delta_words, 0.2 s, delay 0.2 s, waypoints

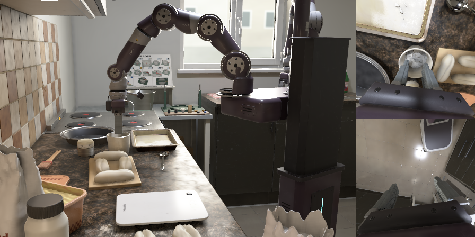R 544 235 1689, 1 100 1, -84 1 -53, 94. L -231 311 1318, -1 100 0, 16 0 -99, 35. Base. Camera 407, 0 20 98, 100 0 0

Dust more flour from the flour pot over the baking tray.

R right 0 tipaway 0 L down 46 away 1 tipaway 0 B500500500
